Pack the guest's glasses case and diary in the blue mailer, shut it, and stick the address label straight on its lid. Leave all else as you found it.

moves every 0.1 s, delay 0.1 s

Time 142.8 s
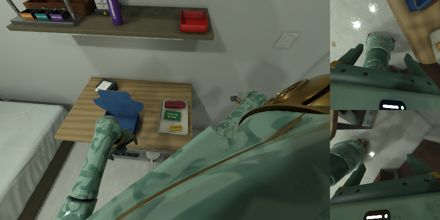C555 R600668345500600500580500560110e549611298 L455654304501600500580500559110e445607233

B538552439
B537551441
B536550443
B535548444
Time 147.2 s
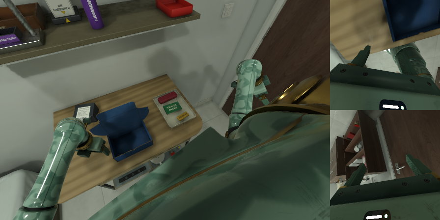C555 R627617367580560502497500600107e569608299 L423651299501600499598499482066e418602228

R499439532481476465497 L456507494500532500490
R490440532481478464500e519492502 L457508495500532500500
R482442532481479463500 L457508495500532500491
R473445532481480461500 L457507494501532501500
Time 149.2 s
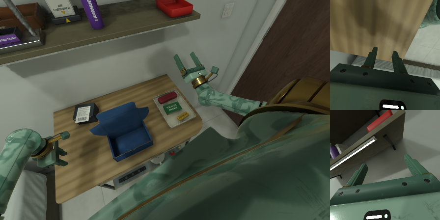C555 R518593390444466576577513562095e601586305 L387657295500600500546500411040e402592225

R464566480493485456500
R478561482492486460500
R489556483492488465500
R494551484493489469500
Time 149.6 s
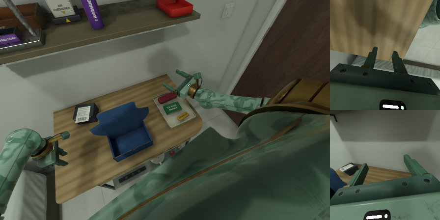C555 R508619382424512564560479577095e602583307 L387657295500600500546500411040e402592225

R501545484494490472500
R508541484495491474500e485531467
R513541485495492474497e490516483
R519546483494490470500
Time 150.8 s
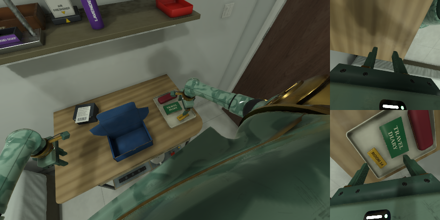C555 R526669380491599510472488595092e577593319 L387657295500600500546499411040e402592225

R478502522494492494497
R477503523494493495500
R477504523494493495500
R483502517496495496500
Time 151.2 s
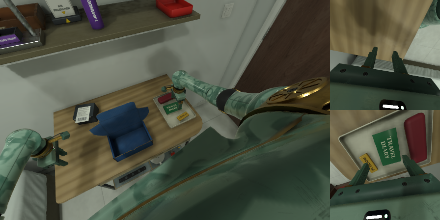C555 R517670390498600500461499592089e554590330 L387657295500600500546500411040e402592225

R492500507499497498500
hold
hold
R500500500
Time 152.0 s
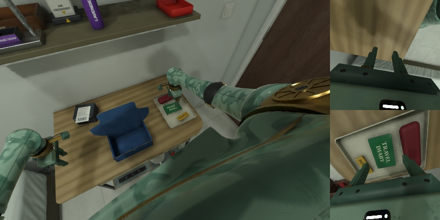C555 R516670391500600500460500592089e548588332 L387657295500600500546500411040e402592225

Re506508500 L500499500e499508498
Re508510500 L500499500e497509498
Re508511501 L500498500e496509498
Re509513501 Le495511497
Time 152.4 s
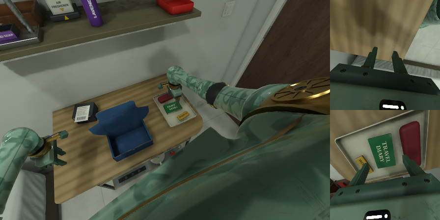C555 R516667390500600500460500592089e551588331 L387653295500600500546500411040e402592224

Re510515501 Le494513498
R500498500e510516501 Le494514498
Re510517502 Le493515498
Re510518503 Le493516499
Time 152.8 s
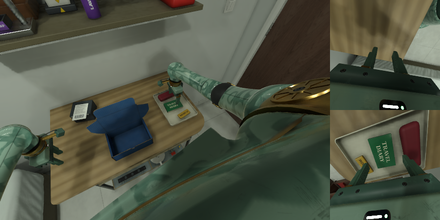C555 R516660390500600500460500592089e556588331 L388646294500600500546500411040e400591222

Re510519503 Le492517499
Re509519504 Le491516499
Re509518504 L500499500500500500500e491516500
Re508517504 Le491515501
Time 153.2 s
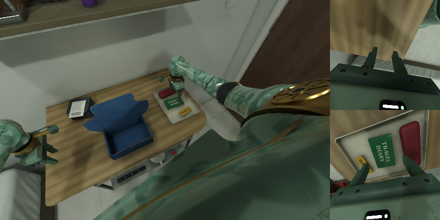C555 R517650388500600500460500592089e561587331 L389637293500600500546500411040e397589221

R501499500e507517505 Le490514501
Re507517505 Le490513501
Re507516506 Le489513501
R500500499e506516506 L500500499e489512501
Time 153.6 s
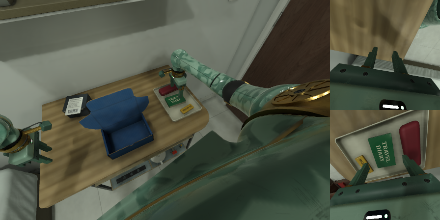C555 R519640386499600500460499592089e566584331 L390627291500600500546500411040e394584219

Re506515506 Le489511502
Re505514506 Le489510502
Re505513507 Le488509502
R500500500e504512507 L501500500e489508502
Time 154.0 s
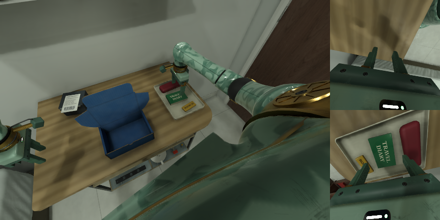C555 R520632385499600500460500592089e570582332 L392619289500600500546500411040e391581218

Re503510506 Le490506502
Re502508505 Le492504502
Re502506504 L500500500e494503501
R500501499 Le496503501
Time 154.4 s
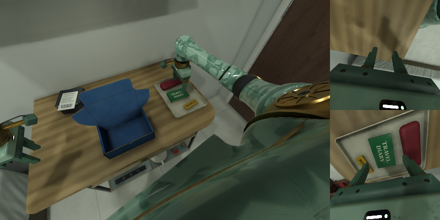C555 R521626383500600500460500592089e573580332 L393613287500600500546500411040e388577218

L500501499
hold
hold
hold
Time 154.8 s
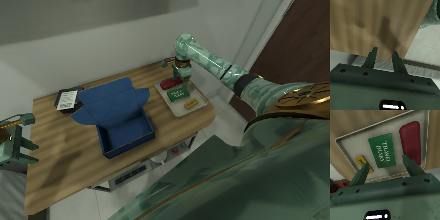C555 R521626383499600500460500592089e573580333 L393613287500600500546500411040e388577217

hold
R501514499
R502528498500501499500
R502533497
R502531498
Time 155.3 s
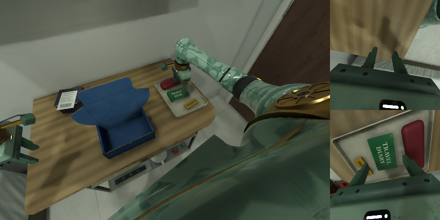C555 R522635382500600500461500592089e572583330 L393613287500600500546500411040e388577217

R501529499
R501525500
R500515500
hold
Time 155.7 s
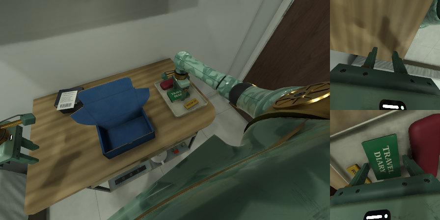C555 R522645382500600500461500592089e570587328 L393613287500600500546500411040e388577217

hold
R500499499500500500492
hold
R500500500500500500492
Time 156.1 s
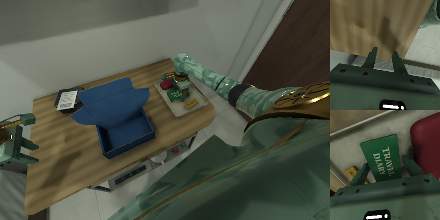C555 R522645382500600500461500592081e570587328 L393613287500600500546500411040e388577217

hold
R500500499500500500492
hold
hold
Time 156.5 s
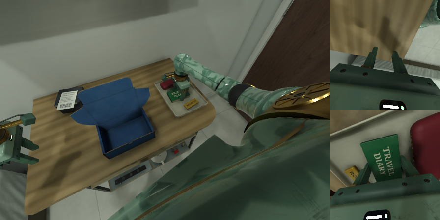C555 R522645382500600500461500592074e570587328 L393613287500600500546500411040e388577217

hold
R500482499
R498465495
R493459481500499500500 L500499500
R486465465500498500500
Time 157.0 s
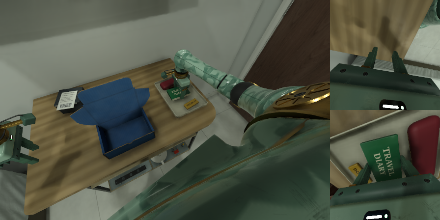C555 R521634379500600500460500592074e573583329 L393613287500600500546500411040e388577217

R481475454499498500500e511497499
R478485449499497500500e506501498
R475490446499497500500e500502500
R473491447499497500500e493502502
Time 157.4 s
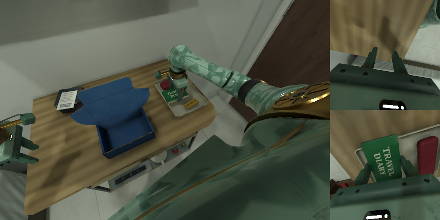C555 R512626359500600501457499590074e577582329 L393612287500600500546500411040e388576218

R467492451e483504504
R461494455499498500500e472505506
R455496461e462506507
R452497466e455507505
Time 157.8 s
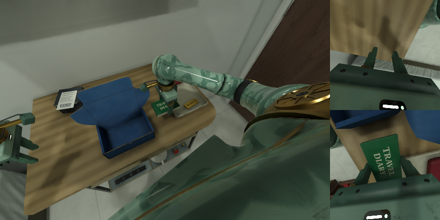C555 R498624342501600500455500589074e566585331 L393612287500600500546500411040e388576218

R450498470e451506502
R448499471e448505499
R447499472e447504496
R449499473e449502492
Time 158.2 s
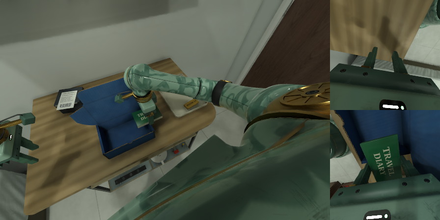C555 R474624328501600500455501589074e544586331 L393612287500600500546500411040e388576218

R454499476e455501489
R463499481e464501489
R479499488
R493499496
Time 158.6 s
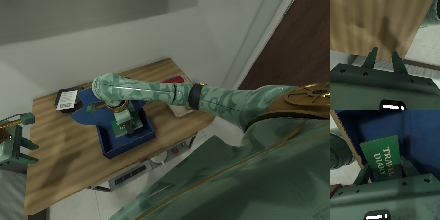C555 R459624320501600500454501589074e528586328 L393612287500600500546500411040e388576218

hold
R501499500
hold
hold
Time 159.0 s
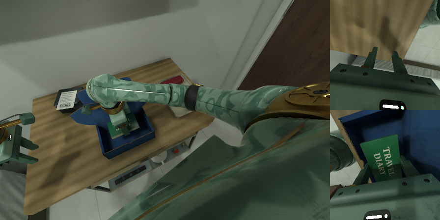C555 R459624320500600500455500589074e528586327 L393612287500600500546500411040e388576218

R500517500
R500533500
R501540500
R501538501
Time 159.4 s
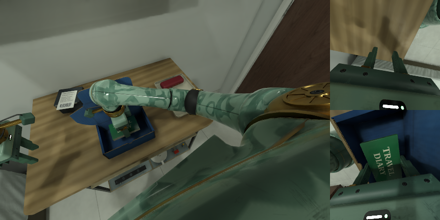C555 R459634320501600499455501589074e529592322 L393612287500600500546500411040e388576218

R501532500
R500524499501500501512
R500513500
R501504500500500500500e501503495
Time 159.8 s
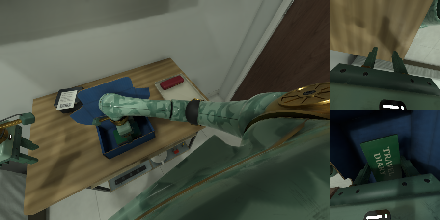C555 R459645320500600500455500589086e531596318 L393612287500600500546500411040e388576218

R501500500
hold
hold
R500482500
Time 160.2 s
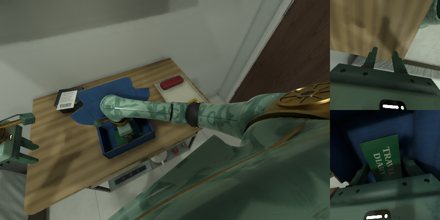C555 R459645320500600500455500589086e530597317 L393612287500600500546500411040e388577218

R501463500
R504450502
R512450505
R528466514
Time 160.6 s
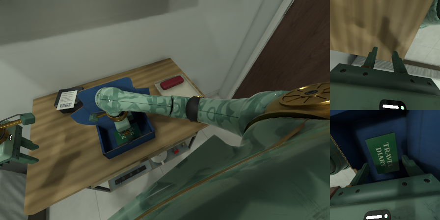C555 R460630321500600500455500589086e531590325 L393612287500600500546500411040e388576218

R544485522e541491519
R552496527e551498511
R554499528e553498507
R553500527e553496503
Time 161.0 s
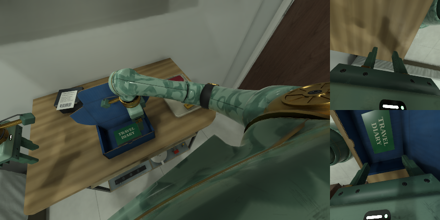C555 R477624330500600500455500589086e550587331 L393612287500600500546500411040e388576217

R553500528e552494500
R549499533e546492498
R544500539500500500495e537492497
R535501546500499500500e524494497
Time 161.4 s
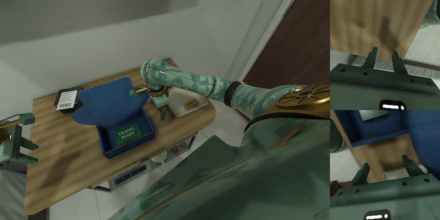C555 R501624345500600500455500589083e569585330 L393612287500600500546500411040e388576218

R526501551500499499494e510496500
R517501555500499499500e495497504
R511501558501498500496e485498506
R508501559501498500500e478498508
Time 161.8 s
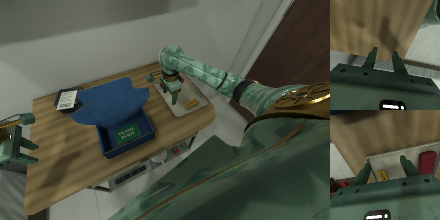C555 R509624365500600499453501588073e569583331 L393612287500600500546500411040e388576218

R507501558501499500496
R506501558501499500500
R506500558501498500497
R506500551
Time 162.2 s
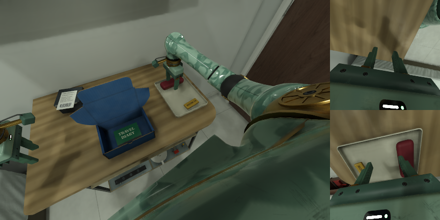C555 R513625392500600498451501587066e557579337 L393612287500600500546500411040e388576217

R504500541502499500500
R502499524
R500499509
hold
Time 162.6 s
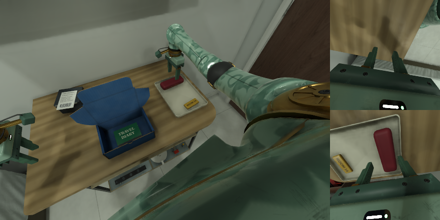C555 R514626403500600499450501586066e549573340 L393612287500600500546500411040e388576217

R499499500
hold
R500501500
R500513500
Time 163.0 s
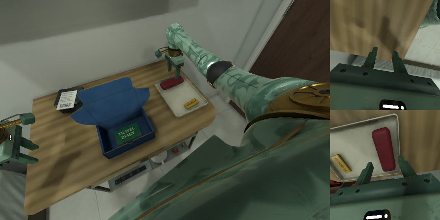C555 R514626404500600500450500586066e549573340 L393612287500600500546500411040e388576218

R500526499
R500532499
R500531500
R500527500
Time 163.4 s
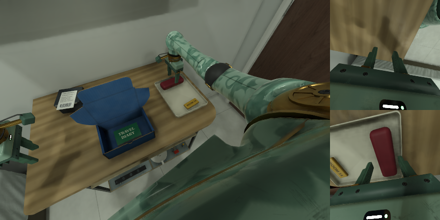C555 R514638404500600499450500587066e546575339 L393612287500600500546500411040e388576218

R500523500
R501514500
hold
hold
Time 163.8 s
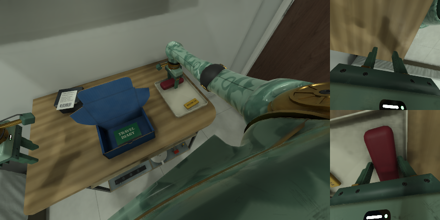C555 R514644404500600500450500586066e543575339 L393612287500600500546500411040e388576217

R500499499500500499492
hold
R500500500500500500500
R500500500
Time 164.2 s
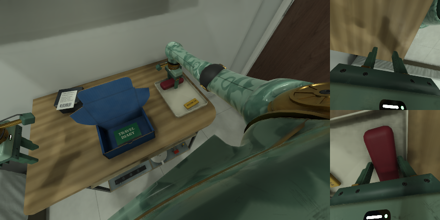C555 R514644404501600500450501586066e543575339 L393612287500600500546500411040e388576218

hold
R500499499500500500492
hold
R501499500500500500492
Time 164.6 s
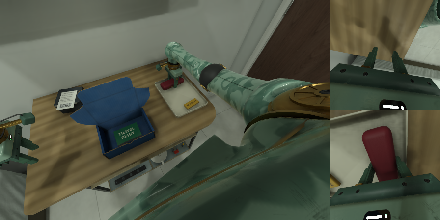C555 R514644404500600500450500586054e543575339 L393612287500600500546500411040e388576218

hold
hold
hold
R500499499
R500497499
